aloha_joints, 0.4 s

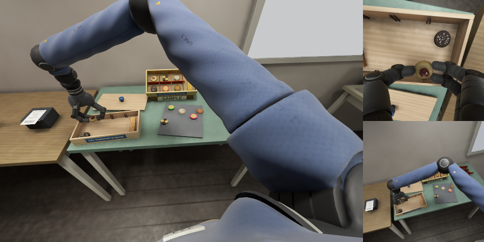R joints 107 -3 -119 73 -66 24 92, 839 174 65, -1 -1 -100, 26 97 -1, 32, tips 0 -28 158, 15 26 160, -15 26 160. Torso joints 634. Base. Camera 131 -35 631, 63 -29 -72, -42 -91 0
[1.863, -0.056, -2.076, 1.281, -1.155, 0.426, 1.609, 0.21, 0.000, -0.028, 0.158, 0.015, 0.026, 0.160, -0.015, 0.026, 0.160, 0.634, 0.000, 0.000, 0.000]

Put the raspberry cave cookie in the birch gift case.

[1.808, -0.064, -2.110, 1.259, -1.105, 0.380, 1.618, 0.11, 0.000, -0.026, 0.157, 0.015, 0.024, 0.160, -0.015, 0.024, 0.160, 0.635, 0.000, 0.000, 0.000]
